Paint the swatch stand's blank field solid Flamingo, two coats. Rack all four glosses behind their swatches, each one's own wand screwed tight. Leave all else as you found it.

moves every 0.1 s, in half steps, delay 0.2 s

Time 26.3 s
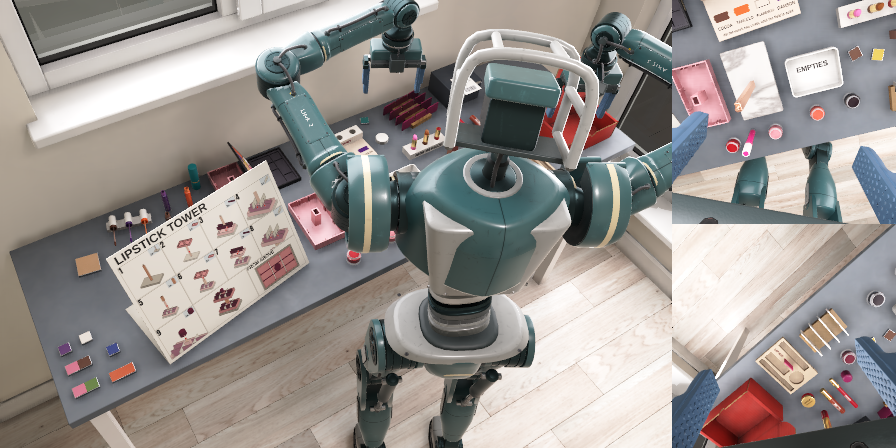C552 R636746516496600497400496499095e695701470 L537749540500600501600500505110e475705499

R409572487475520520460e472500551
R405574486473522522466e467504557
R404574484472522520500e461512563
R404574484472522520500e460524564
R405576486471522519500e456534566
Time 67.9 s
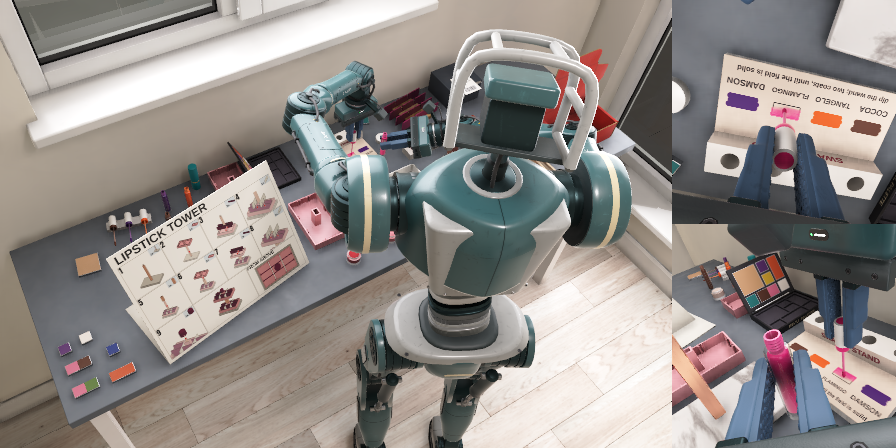C552 R536807552405529505505500600016e643759508 L519818570498600500417498445016e488739507

L511508505
L513508504
L514508505
L514508505
L511508505
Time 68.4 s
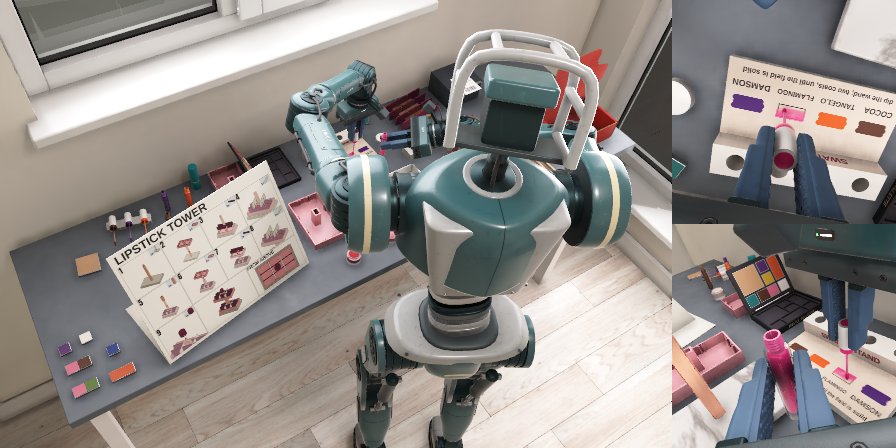C552 R536807552405529505505500600016e643759508 L520818570498600500417498445016e489740507

L511508505
L511508505
L514508505
L513508507
L511508505
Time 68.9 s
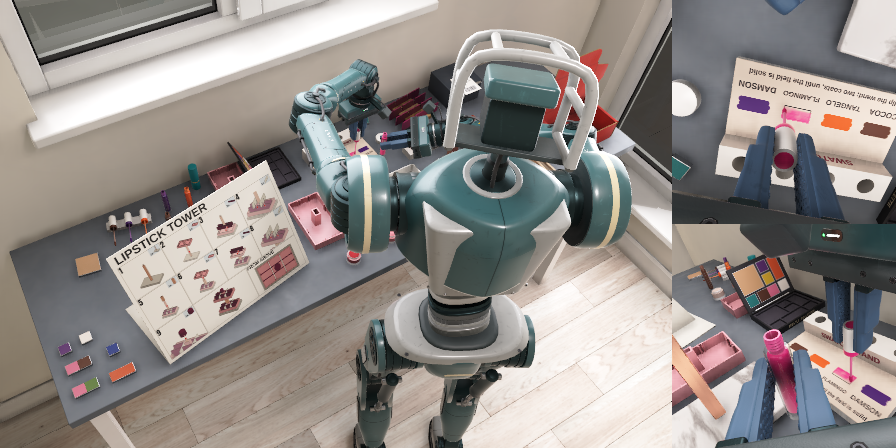C552 R536807552405529505505500600016e643759508 L522818571498600499417498445016e491740508

L510508504
hold
hold
hold
L497508494
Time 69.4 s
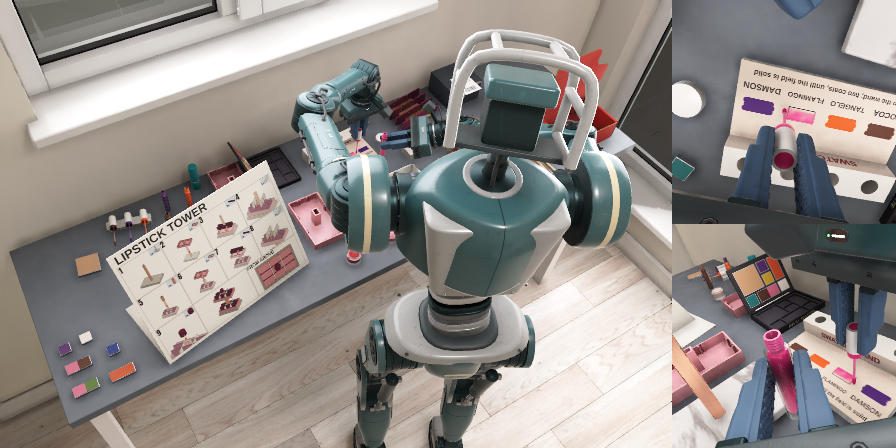C552 R536807552405529505505500600016e643759508 L522818572498600499417498444016e492740508

L489506489
L487506487
L489506489
L490506490e494494497
L489506492
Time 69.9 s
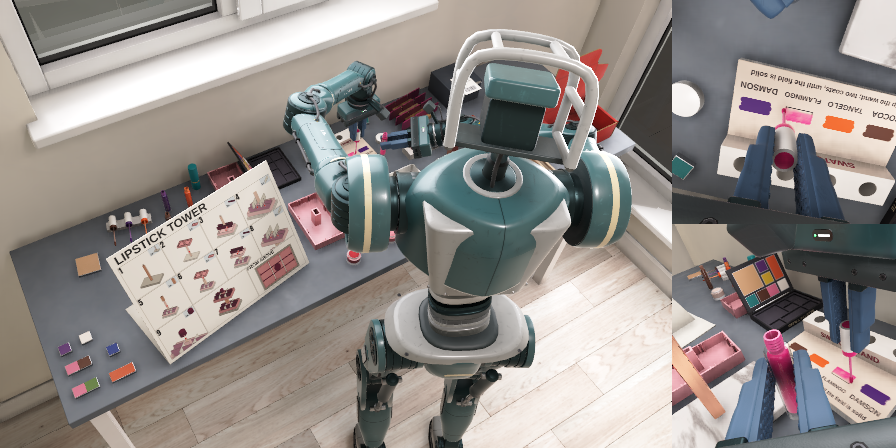C552 R536808552405529505505500600016e643759508 L521818570501600502417502445016e487740506

L490506493
L490506493
L490508493
L490508493
L490508493
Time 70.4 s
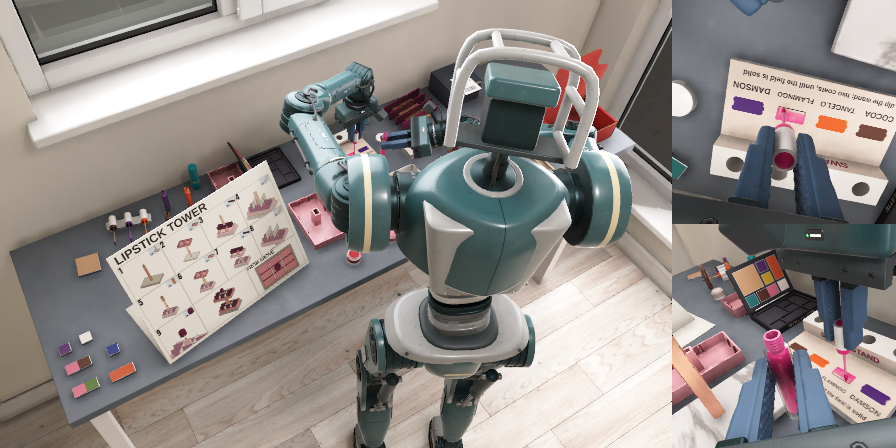C552 R536808552405529505505500600016e643759508 L520818569501600501417502445016e485739506

L489508492
L489508492
L489508492
L489508492
L489508492
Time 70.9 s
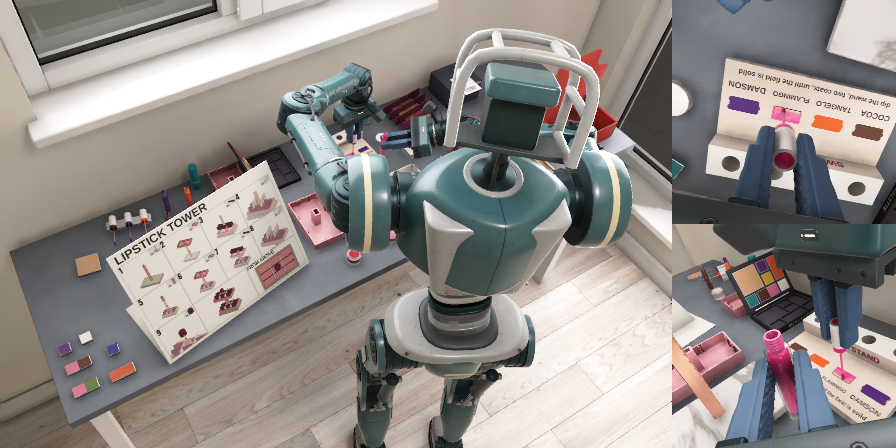C552 R536808552405529505505500600016e643759508 L519818568501600502417502445016e484738505

L489508492
L489508492
L489508492
L489508492
L489508492
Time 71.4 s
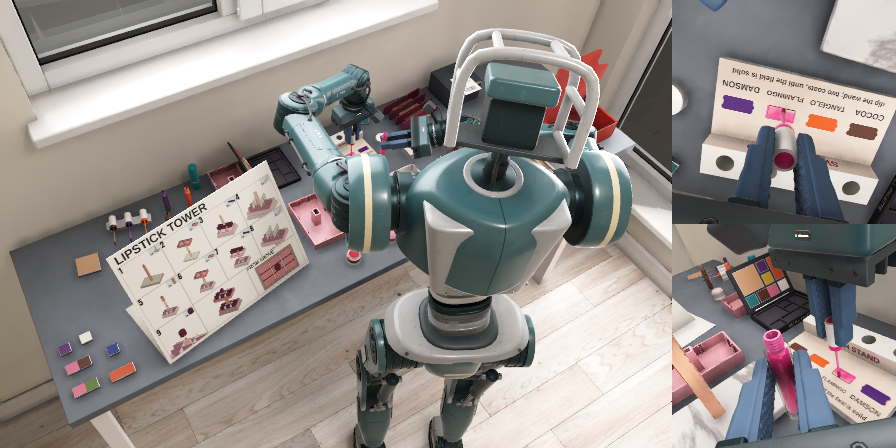C552 R536808552405529505505500600016e643759508 L518818567501600502417502445016e482738505

L487508493
L487508493
L489508492
L489508492
L489508492
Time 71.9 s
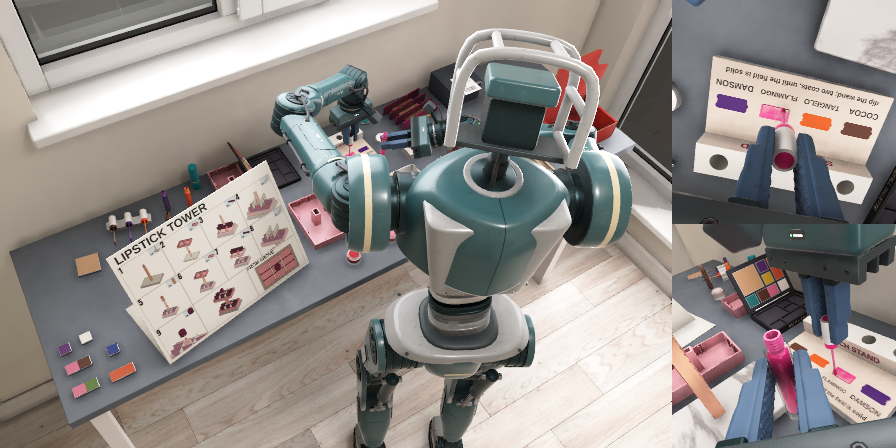C552 R536808552405529505505500600016e643759508 L516818566502600502417502445016e481738504

L487508493
L487508493
L486508492
hold
L500508500
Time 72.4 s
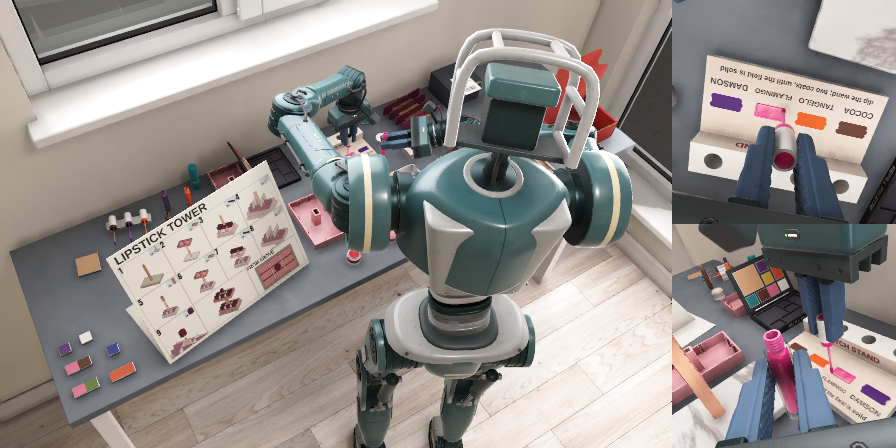C552 R536808552405529505505500600016e643759508 L515818566502600502417502445016e479738503

L511508505
L514508508
L513508507
L513508507
L511506505
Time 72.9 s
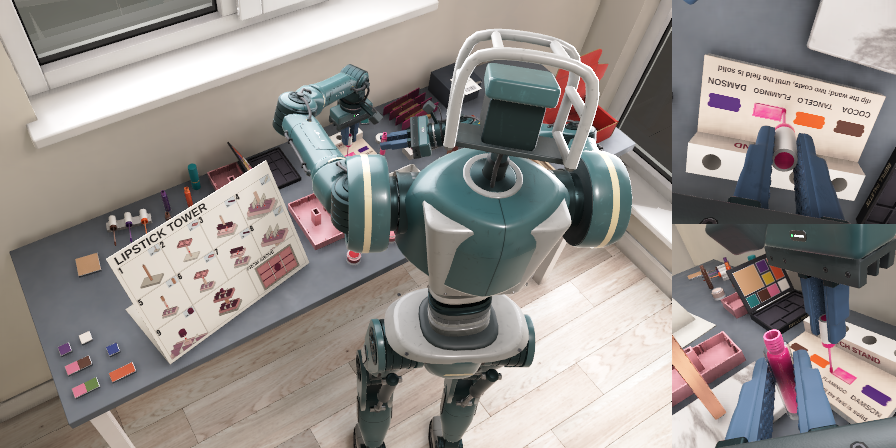C552 R536807552405529505505500600016e643759508 L516818566498600499417498445016e483738505

L511506505
L511506505
L511506505
L511506505
L511506505
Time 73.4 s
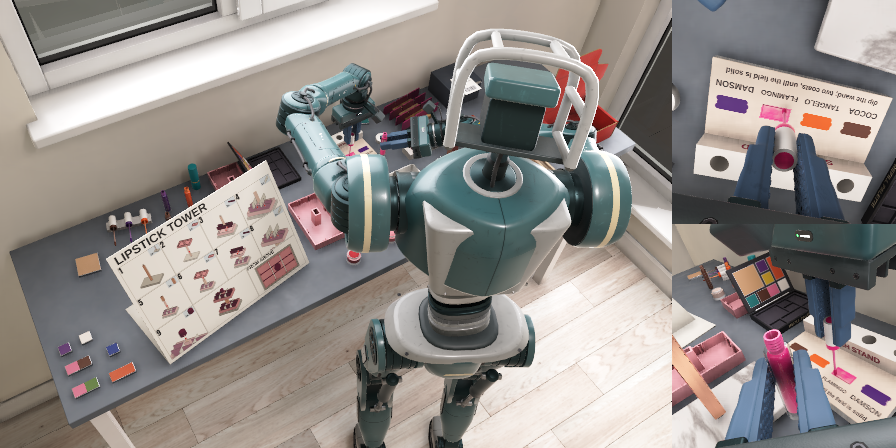C552 R536808552405529505505500600016e643759508 L518818567498600500417498445016e484738505

L511506505
L509506506
L509506506
L511506505
L511506505
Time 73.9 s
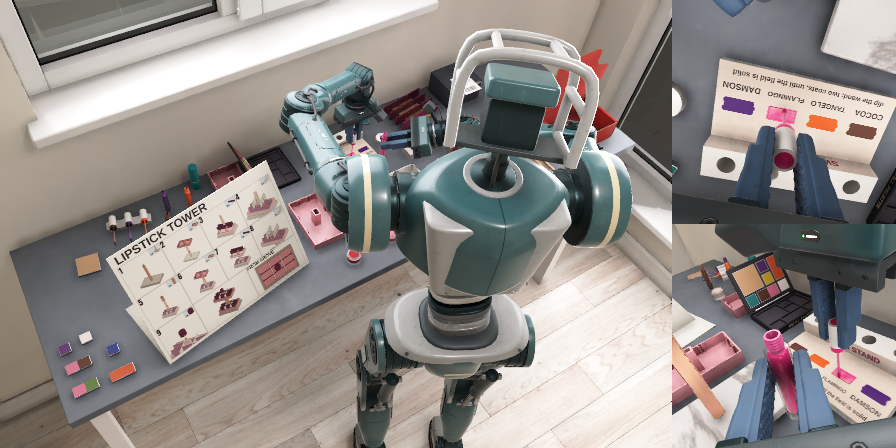C552 R536807552405529505505500600016e643759508 L519818568499600499417498445016e486738506

L511506505
L511506505
L511506505
L510506507
L510506507
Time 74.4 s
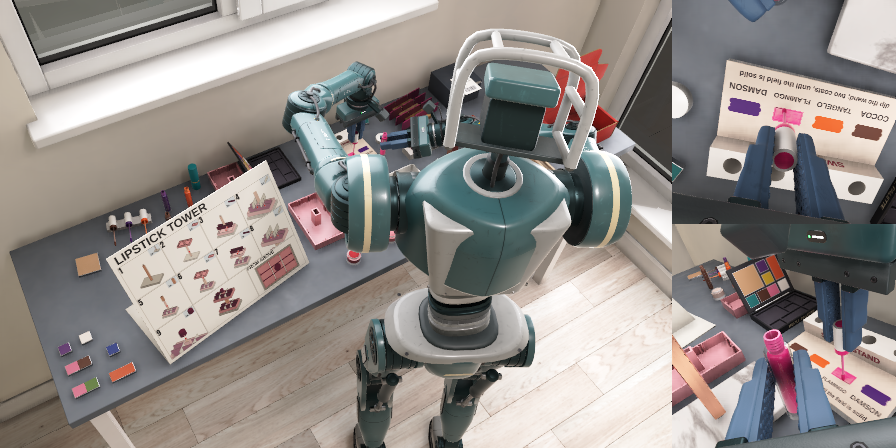C552 R536808552405529505505500600016e643759508 L521818569498600499417498445016e488739507

L510506504
L510506504
L511506505
L511506505
L511506505
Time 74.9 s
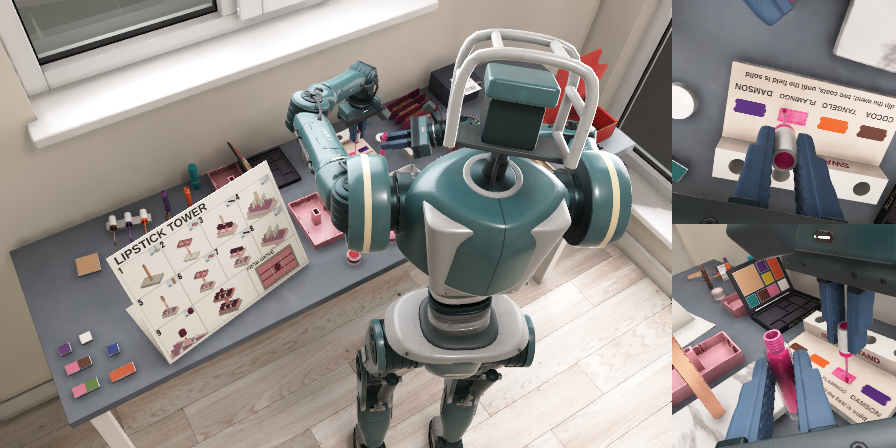C552 R536808552405529505505500600016e643759508 L522818570498600500417498445016e489739507

L511506505
L511506505
L511506505
L511506505
hold
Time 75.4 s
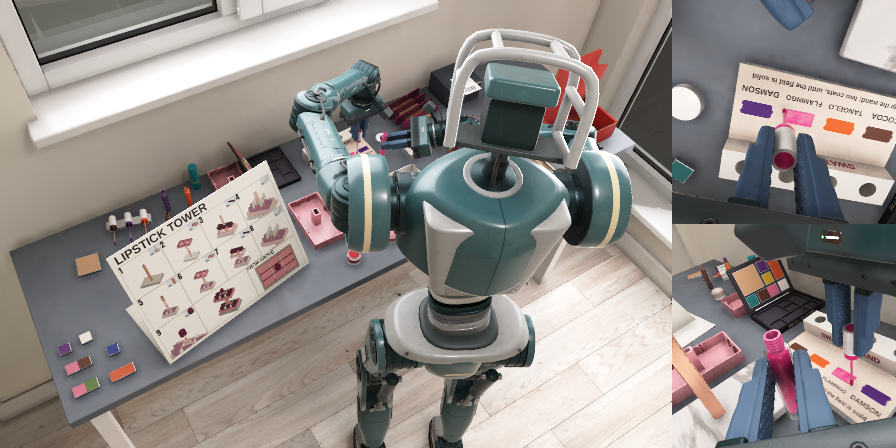C552 R536807552405529505505500600016e643759508 L523818571498600500417498445016e491739508

L506504503
L504490501
L506472500
L506448494
L511432483
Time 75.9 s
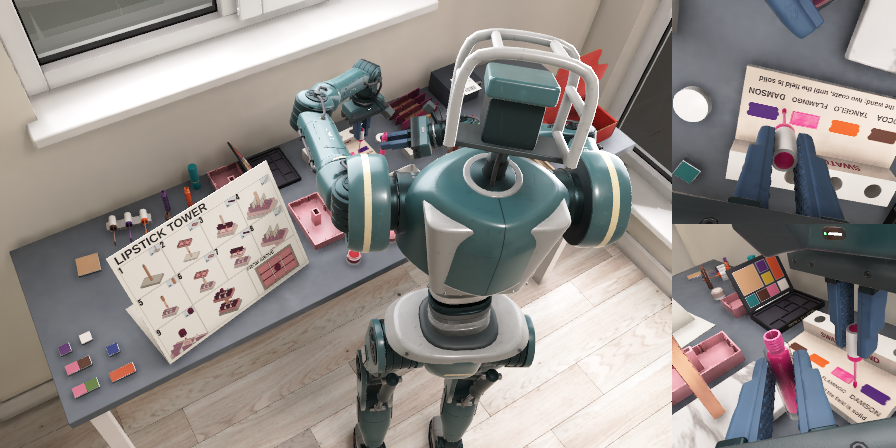C552 R536808552405529505505500600016e643759508 L525814571500600500417500445016e490738508

L517420477
L524414470
L525412466
L526414464
L529420461
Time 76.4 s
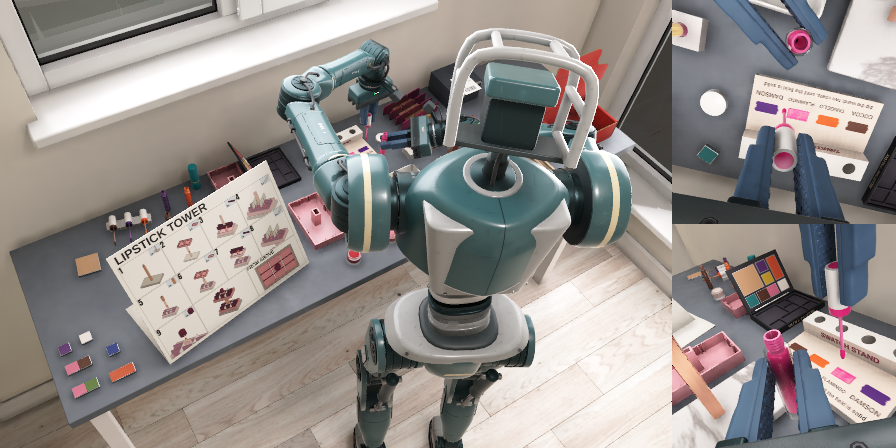C552 R536808552405529505505500600016e643759508 L529794565500600501417500445016e483726506

L532422459e493450493
L533430457
L530444457
L522474469
L512500481
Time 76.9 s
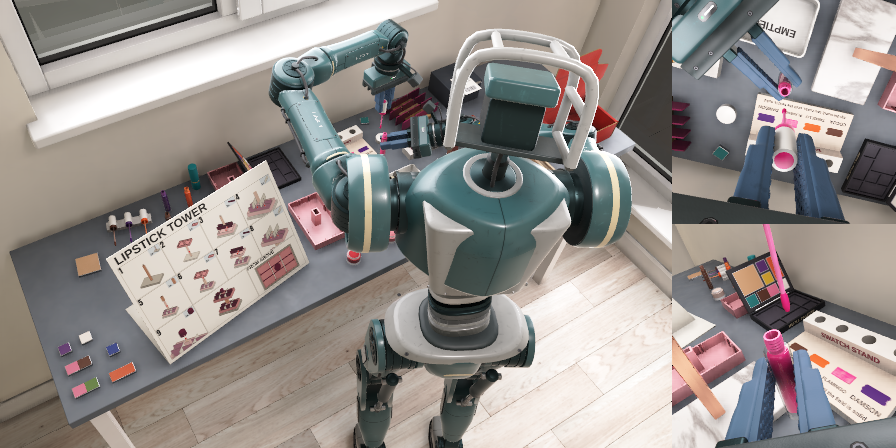C552 R536808552405529505505500600016e643759508 L538775553500600501417500445016e481714504

L507508493
hold
hold
hold
L497510506
L496520513
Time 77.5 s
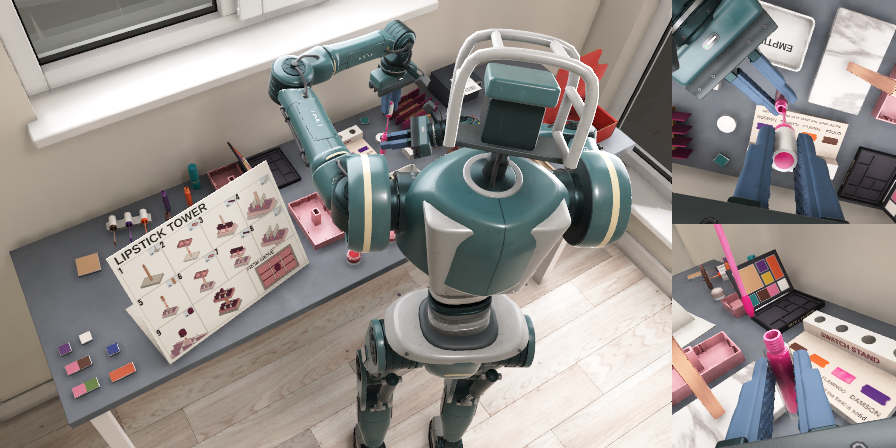C552 R536808552405529505505500600016e643759508 L539775551500600500417500445016e481714504

L497524511
L500526503
L500532500
L500534500
L500536500
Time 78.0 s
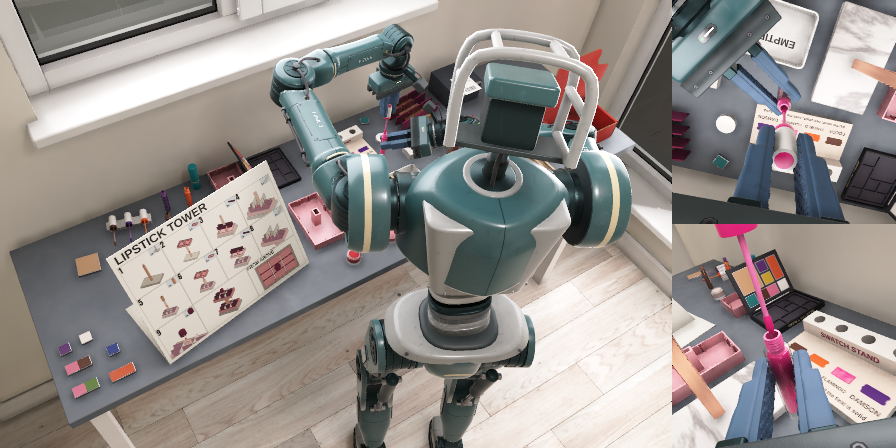C552 R536808552405529505505500600016e643759508 L539781553500600500417500445016e481718505

L500538500
L500536500
L500530500
L503516503
L507506504
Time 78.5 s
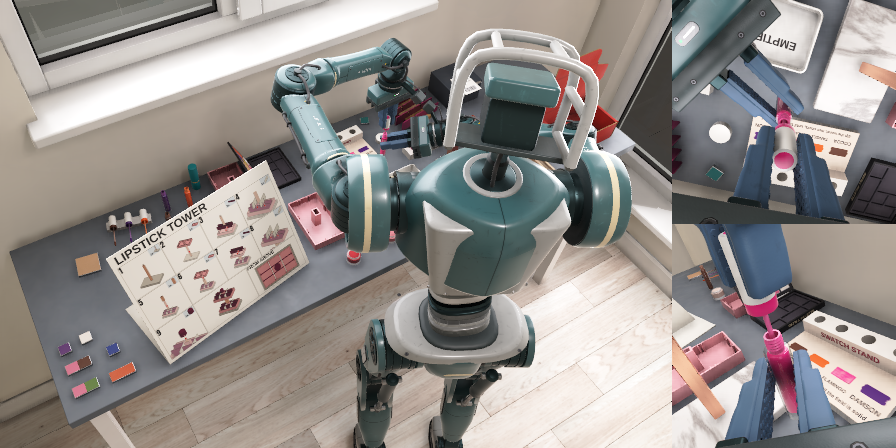C552 R536808552405529505505500600016e643759508 L539791553500600500417500445016e482722505

L506500503
L504496501
hold
L501494501
L503494500
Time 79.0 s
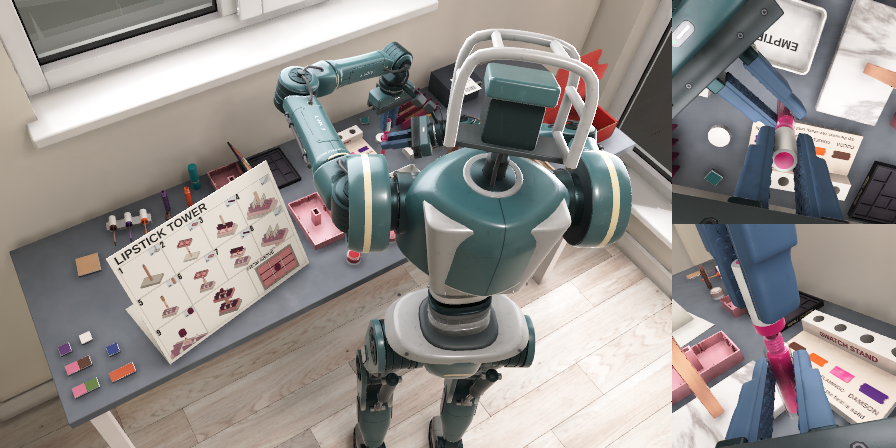C552 R536808553405530505505500600016e643759508 L539791553499600500417499445016e483722506

L503494500
L503494500
L501494501
L501494501
L501494501
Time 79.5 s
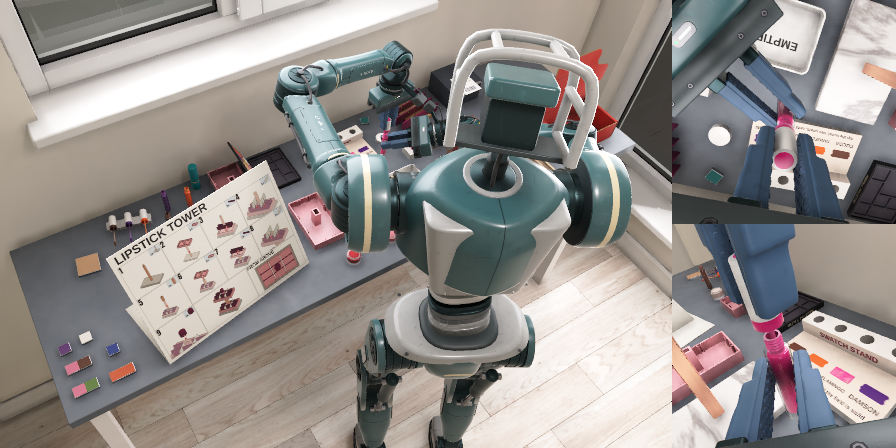C552 R536807553405529505505500600016e643759508 L539790553499600500417499445016e483722506

hold
L501494501
hold
L503494500
hold
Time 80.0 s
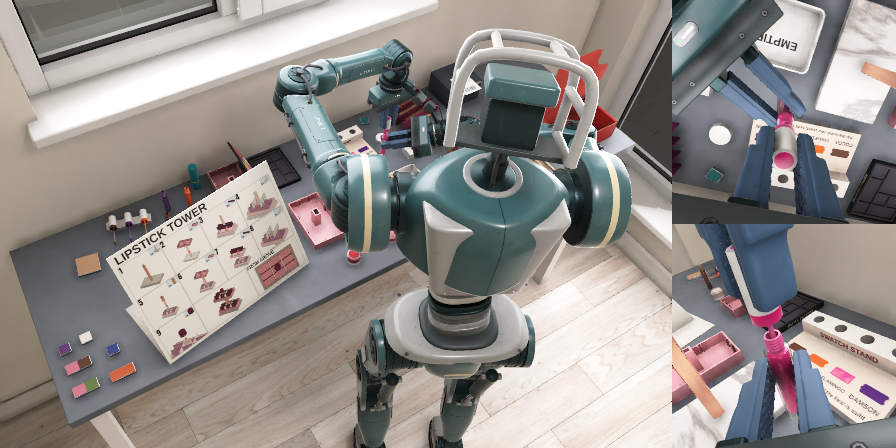C552 R536808553405529505505500600016e643759508 L539789553499600500417499445016e483722506

L501492501
L500484500
L496476499
L496466499
L497456500
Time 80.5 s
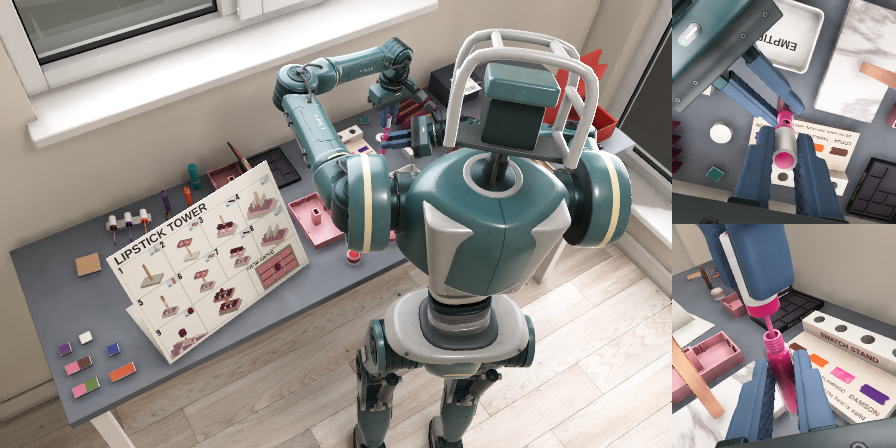C552 R536808552405529505505500600016e643759508 L539787553499600500417500445016e482720505

L497448500
L493454504
L472498515
L449546526
L435582532
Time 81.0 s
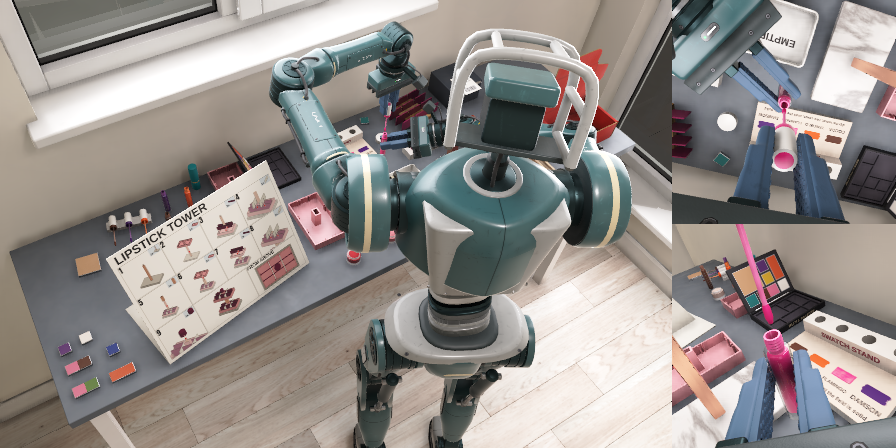C552 R536808552405529505505500600016e643759508 L538776554500600501417501445016e480716504

L437592533
L441598532
L444600529
L455590523
L465580519
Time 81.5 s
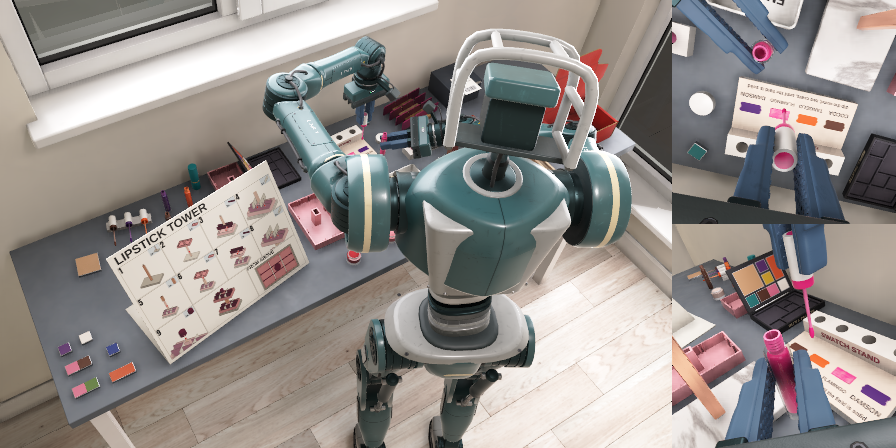C552 R536808552405529505505500600016e643759508 L522798562500600500417500445016e477729503

L480562512
L490544504
L497524500
hold
hold
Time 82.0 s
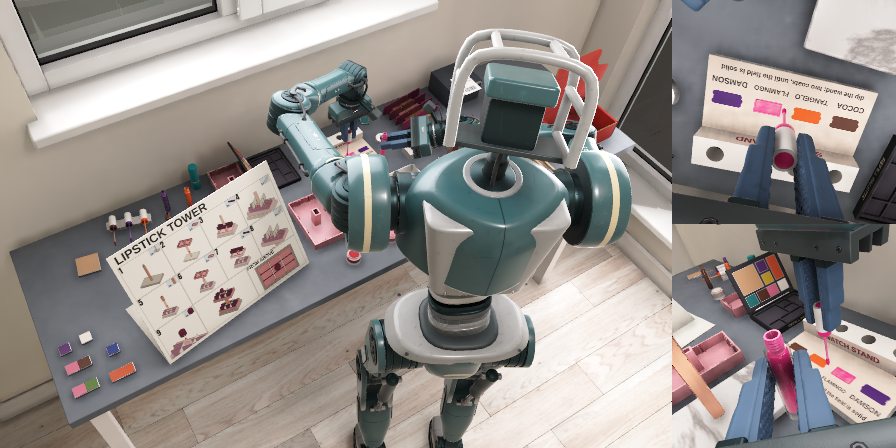C552 R536808552405529505505500600016e643759508 L515816565500600500417500445016e479737503

hold
L501506501
L501512501
L500512500499502499500
L500510500
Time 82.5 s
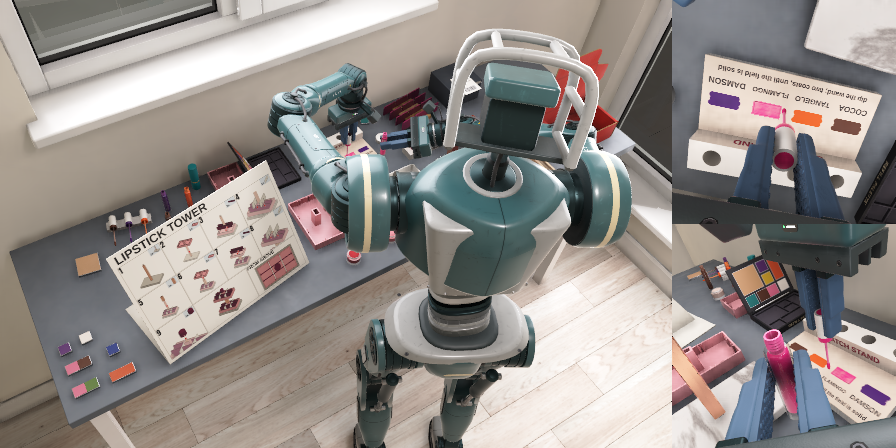C552 R536808552405529505505500600016e643759508 L515817565500600500417500445016e480738504

L500508500500500500500
hold
L500508500
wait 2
L506508503
L509508506
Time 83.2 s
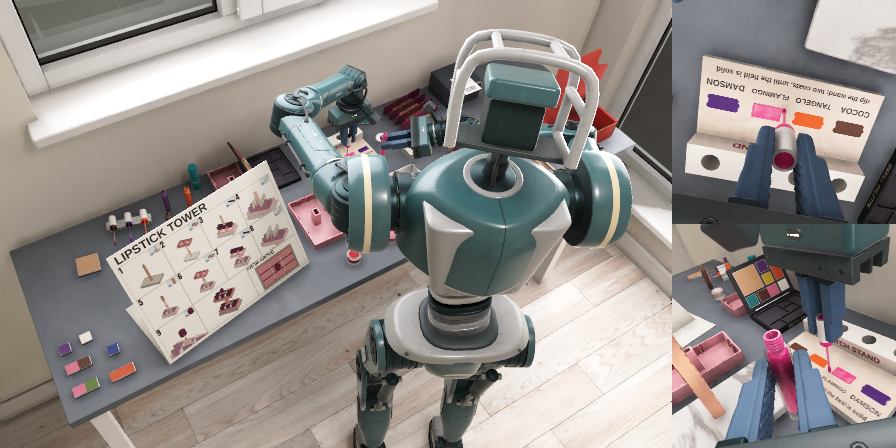C552 R536808552405529505505500600016e643759508 L515818566500600500416500445016e480738504

L513508507
L513508507
L511508505
L511508505
L511508505
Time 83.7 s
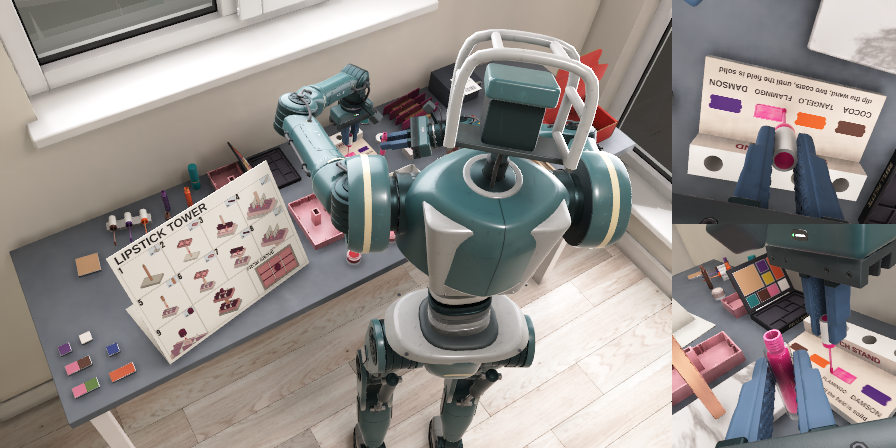C552 R536808552405529505505500600016e643759508 L516818566498600499416498445016e483739505

L513508507
L513508507
L511508505
L511508505
L511508505
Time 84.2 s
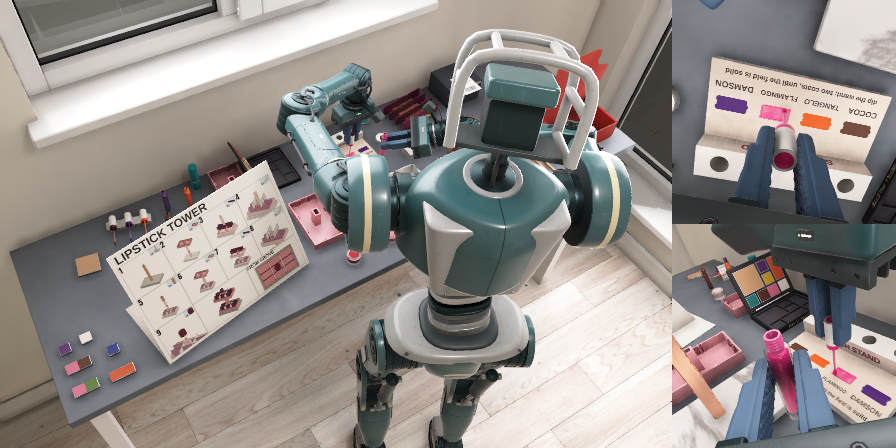C552 R536807552405529505505500600016e643759508 L518818567498600499416498445016e484739505

L511508505
L511508505
L511508505
L513508507
L513508507
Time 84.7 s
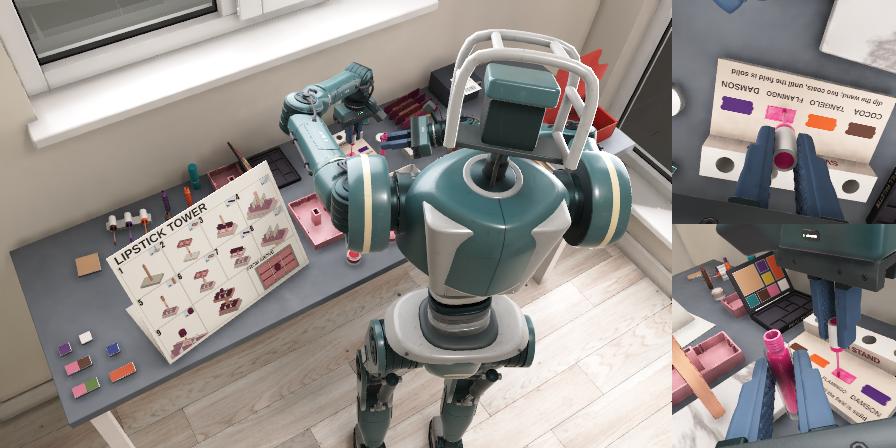C552 R536807552405529505505500600016e643759508 L519818568498600499417498445016e486739506

L511508505
L511508505
L511508505
L511508505
L511508505
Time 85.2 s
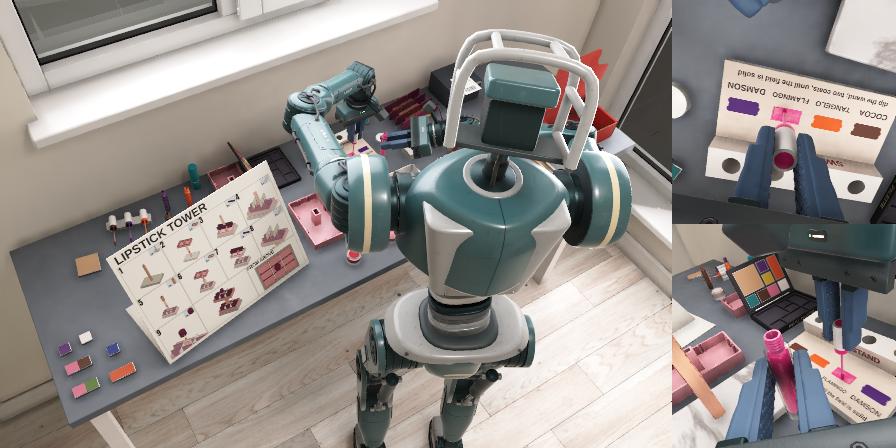C552 R536807552405529505505500600016e643759508 L520818569498600499416498445016e488739507

L513508507
L513508507
L513508507
L511508505
L511508505
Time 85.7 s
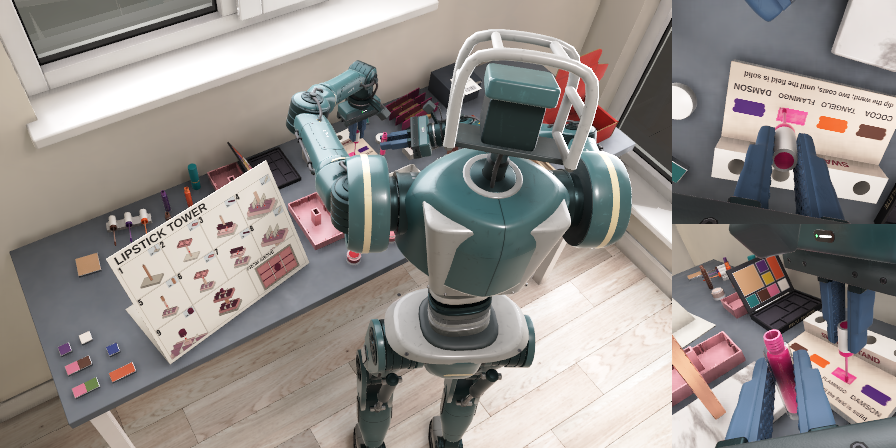C552 R536807552405529505505500600016e643759508 L521818570498600499416498445016e490740507

L511508505
L513508507
hold
L500508500
L490508493
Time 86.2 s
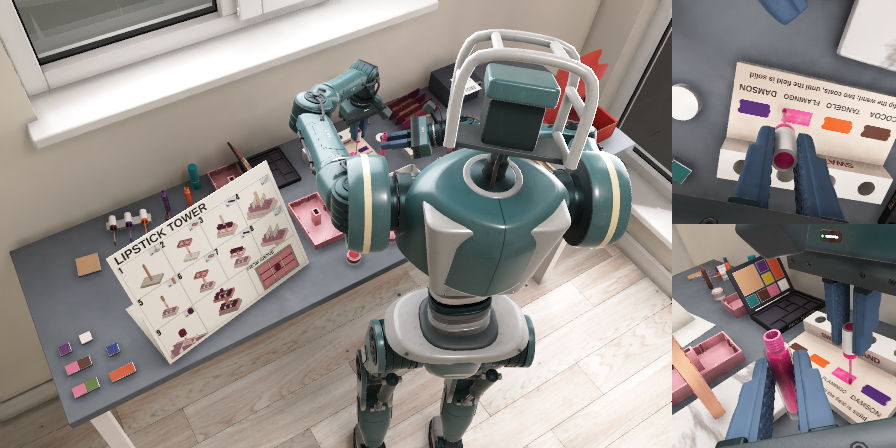C552 R536807552405529505505500600016e643759508 L523818571498600499416498445016e491740508

L487508490
L487508490
L489508492
L487508493
L487508493
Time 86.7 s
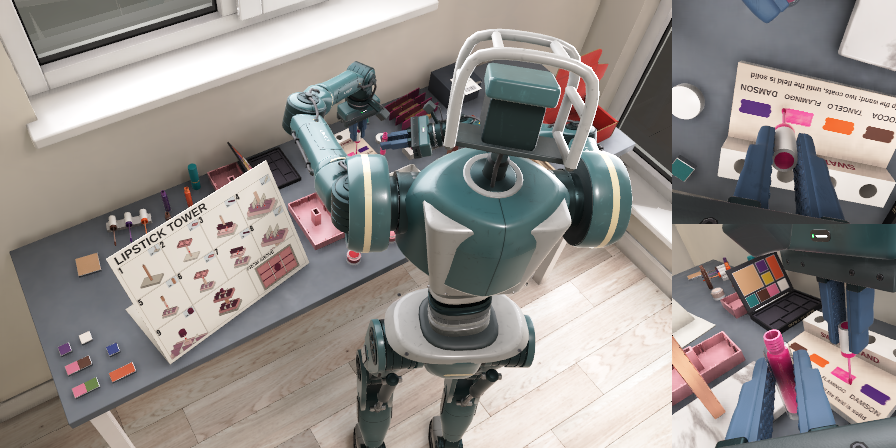C552 R536808552405529505505500600016e643759508 L521818570502600502416502445016e486740506

L487508493
L487508493
L487508493
L487508493
L486508492
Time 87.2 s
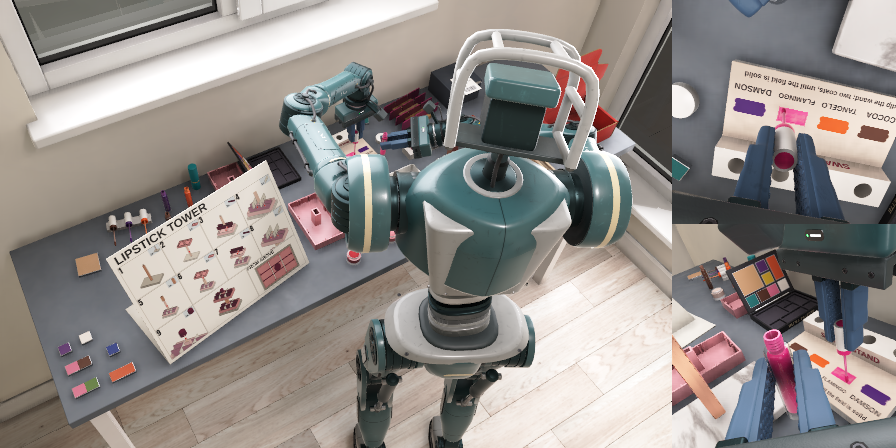C552 R536808552405529505505500600016e643759508 L520818569502600501416502445016e485739506

L486508492
L487508493
L487508493
L487508493
L487508493
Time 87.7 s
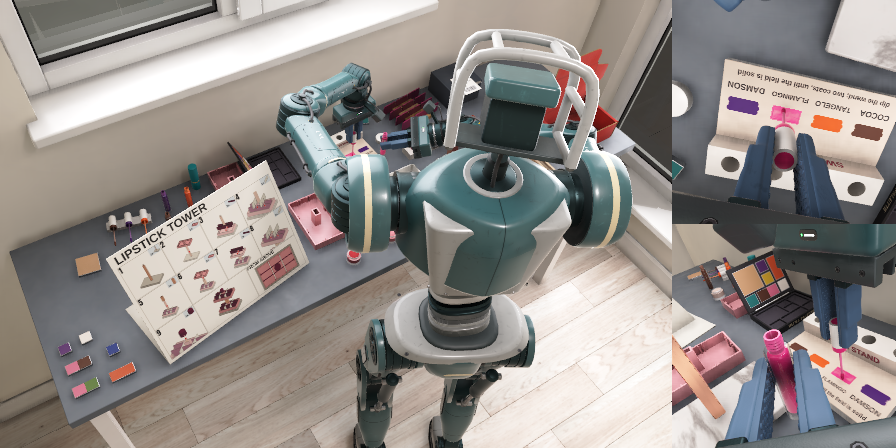C552 R536808552405529505505500600016e643759508 L519818568502600501416502445016e483739505

L487508493e499494499
L487508493
L487508493
L487508493
L486508495
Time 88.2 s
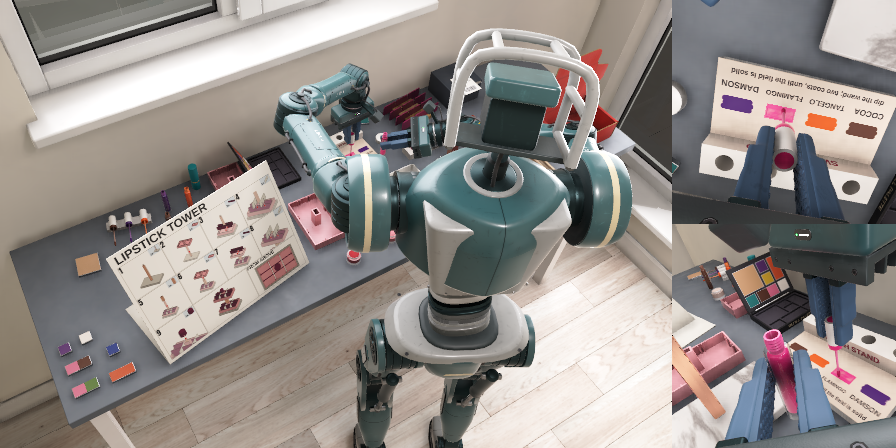C552 R536808552405529505505500600016e643759508 L517818568502600501416502445016e482738505

L487508493
L487508493
L487508493
L487508493
L487508493
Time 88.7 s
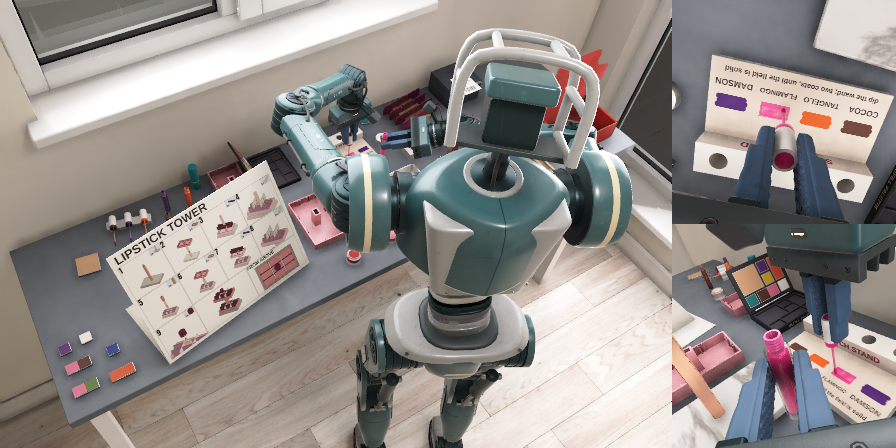C552 R536808552405529505505500600016e643759508 L516818567502600501416502445016e481738504

L487508493
L487508493
hold
L500508500
L510508507
